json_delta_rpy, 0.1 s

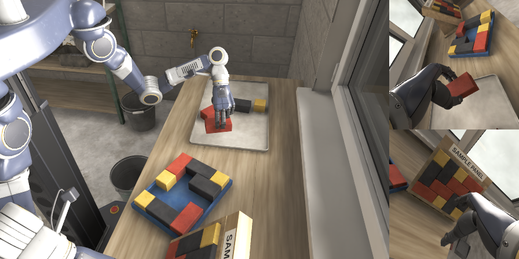R 340 -356 176, 0 0 -100, 100 0 0, 96, tips 15 -12 123, 21 106 124, 4 106 125, -13 107 122, -28 104 102. L 459 288 101, 0 0 -100, -30 95 0, 43, tips 15 -18 124, 24 -75 125, 6 -75 125, -10 -40 58, -21 -40 53. Base. Camera 572 -522 775, -19 73 -66, 98 21 -4

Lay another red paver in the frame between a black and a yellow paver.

{"left": {"position": {"x": -6.4, "y": -21.5, "z": 4.6}, "rotation": {"roll": 0.1, "pitch": 0.0, "yaw": 4.0}, "grip": 0.29}}
